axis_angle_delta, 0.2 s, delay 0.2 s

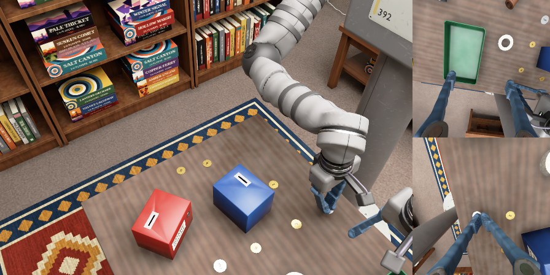R 396 146 34, -7 7 -99, 100 -1 -7, 0. L 464 322 159, 0 0 -100, 0 -100 0, 124. Camera 846 367 790, -33 -56 -76, -84 54 -3

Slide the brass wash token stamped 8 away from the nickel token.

right position: -1.7 1.2 -0.8; rotation: -0.89 -0.08 0.44 0.1
left position: 0.0 0.0 0.0
